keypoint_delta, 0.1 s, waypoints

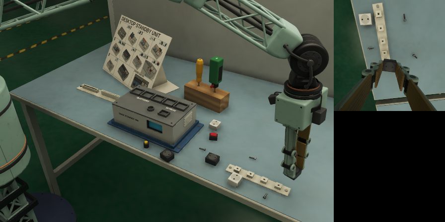R 358 656 670, 9 99 -8, 75 -2 66, 38. Base. Camera 759, -1 56 83, 100 2 0

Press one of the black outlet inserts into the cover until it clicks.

R450467549494500510488502486 B500500500
